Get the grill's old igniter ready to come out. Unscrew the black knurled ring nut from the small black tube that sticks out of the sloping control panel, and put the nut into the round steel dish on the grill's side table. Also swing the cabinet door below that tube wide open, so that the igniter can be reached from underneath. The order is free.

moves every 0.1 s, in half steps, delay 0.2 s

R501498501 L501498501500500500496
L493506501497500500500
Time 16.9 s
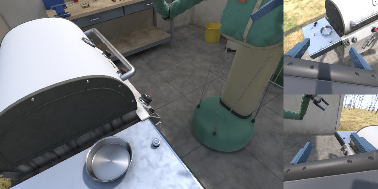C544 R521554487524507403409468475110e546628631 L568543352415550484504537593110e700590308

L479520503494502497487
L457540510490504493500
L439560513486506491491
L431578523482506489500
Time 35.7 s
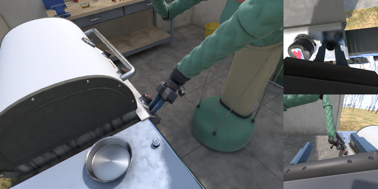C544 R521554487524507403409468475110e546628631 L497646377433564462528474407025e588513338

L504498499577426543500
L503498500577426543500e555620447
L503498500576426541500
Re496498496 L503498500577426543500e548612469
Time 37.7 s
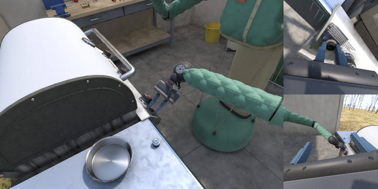C544 R521554487524507403409468475110e546628631 L498646376433565462426451547025e632607318

hold
hold
L503498500500500500510
hold
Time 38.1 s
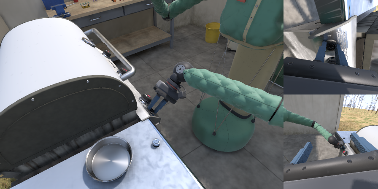C544 R521554487524507403409468475110e546628631 L498646376433564462428431510025e632607318

hold
hold
L503496500496504498500
L503496500472528485500e485466489
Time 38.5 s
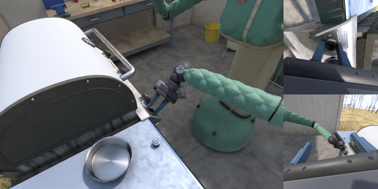C544 R521554487524507403409468475110e546628631 L498646377433564462428431510035e632607318

L501496499443554468500
L501496499428568460500e467416479
L503496500424574459500
L504496499424574456500e461406487
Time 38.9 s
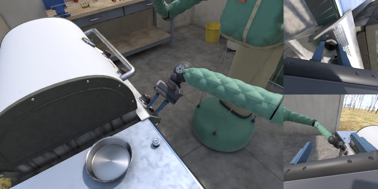C544 R521554487524507403409468475110e546628631 L498646377433564462425445537035e630600316

L504498502424572456500
L503496500424574456500e456410500
L503498500424574456500e456408502
L503496497425572457500
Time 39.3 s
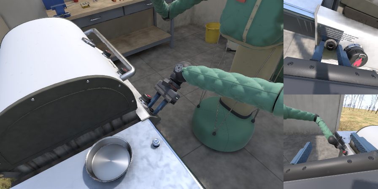C544 R521554487524507403409468475110e546628631 L498646377433564462452502588035e623581313

L503498500424572456500e450404513
L503496500424574456500
L503496500425572457500e442394529
Re494500497 L504498499425572457500
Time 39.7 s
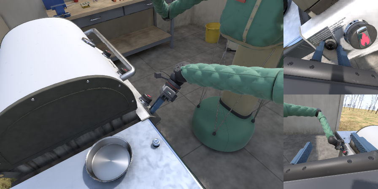C544 R521554487524507403409468475110e546628631 L498646377433564462511559580035e614561313

L503494500424574456500e436390548
L503502500427570456500e432396559
L500492500425572457500
L503496500424574456500e423388585
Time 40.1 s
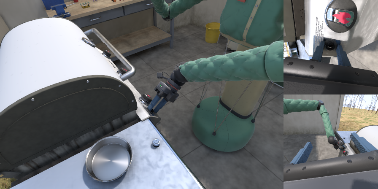C544 R521555487525507403409468475110e546628632 L498647377433564462562576519035e603539320

L504498499424572456500
L501496499423572457500e443434571
L503498500423572457500e475482529
L504500499425570457500e491506505
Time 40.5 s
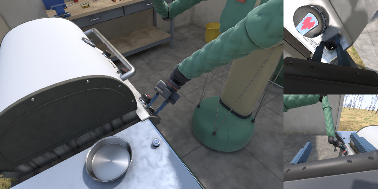C544 R521554487524507403409468475110e546627632 L498646377433564463572544446035e589515336

L503498497428570457500e493506504
L503498500452548471500e493508504
L501496501479518489500
hold
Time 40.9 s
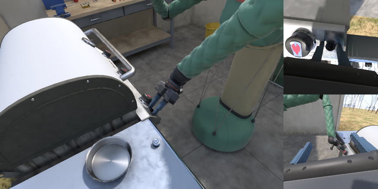C544 R521554487524507403409468475110e546627632 L498646376433564462536483408035e587511339

L503498500500500500465
hold
hold
hold
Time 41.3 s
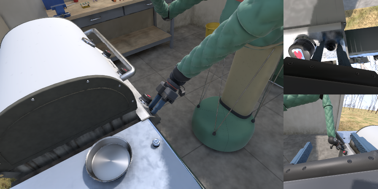C544 R521554487524507403409468475110e546628632 L497646377433564462527473408035e587511340

L501496499504496502500
L503496500529472517500
L503496500557444532500
L503498497572430543500e562614416
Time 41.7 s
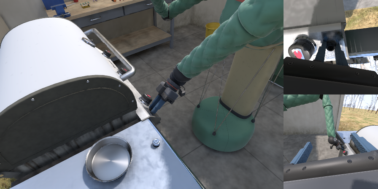C544 R521554487524507403409468475110e546627632 L498646377434565462528475407025e587512339

L503496497576428544500
L501496499579426544500e559620440
L501496499577426546500
L503498500576426544500e550616462
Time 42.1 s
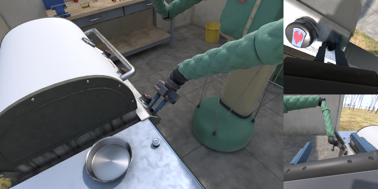C544 R521554487524507403409468475110e546627632 L498646377434565462566527430025e600532323

L503498500577424546500
L504498499576428544500e543608482
L504498499577428543500
L504498499576428541500e536596494
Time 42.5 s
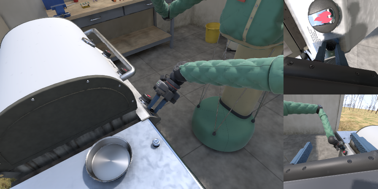C544 R521554487524507403409468475110e546627632 L497646377433564462570572499025e612556314

L504498499577426543500
L504498499577426543500
L504498499579424544500e531596510
L504500499577424543500
